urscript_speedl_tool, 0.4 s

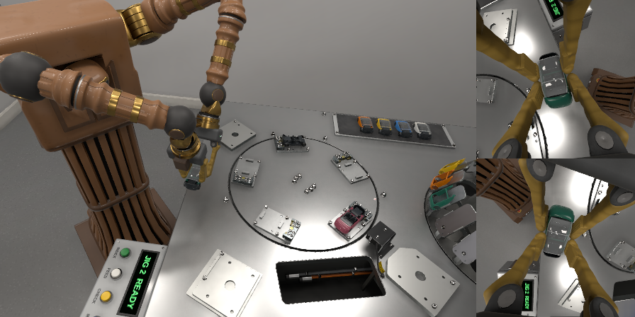R -100 620 566, 6 98 20, 96 0 -28, 35. L -91 637 599, -18 79 -58, -96 0 29, 41. Camera 726, 2 70 71, 100 -3 0

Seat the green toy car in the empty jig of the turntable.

speedl(in_tool([-0.001, 0.001, 0.008, 0.02, -0.01, 0.01]), a=5) # right
rq_move(181) # right
speedl(in_tool([0.000, 0.000, 0.000, 0.00, 0.00, 0.00]), a=5) # left
rq_move(205) # left
